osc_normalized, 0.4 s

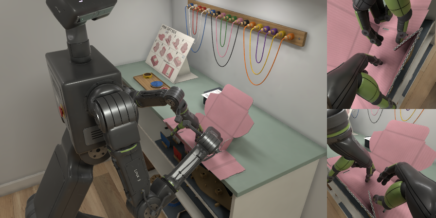R 436 -80 877, 1 54 -84, 90 36 23, 32, tips 14 23 125, 24 70 126, 6 70 125, -10 40 65, -21 39 59. L 418 20 852, -15 28 -95, -88 41 26, 96, tips 15 13 122, 24 -100 126, 7 -107 125, -10 -40 66, -22 -39 60. Base. Camera -153 -862 1614, 40 76 -51, 88 -48 -2

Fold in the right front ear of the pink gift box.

[0.000, -0.034, 0.020, -0.023, -0.027, -0.020, 0.19, 0.001, -0.015, 0.001, 0.000, 0.000, 0.000, 0.000, 0.000, 0.000, 0.000, -0.001, 0.006, 0.000, 0.000, 0.000, 0.000, 0.000, 0.000, 0.000, 0.000, 0.000, -0.84, 0.000, 0.000, 0.000, 0.000, 0.000, 0.000, 0.000, 0.000, 0.000, 0.000, 0.000, 0.000, 0.000, 0.000, 0.000, 0.000, 0.000, 0.000]
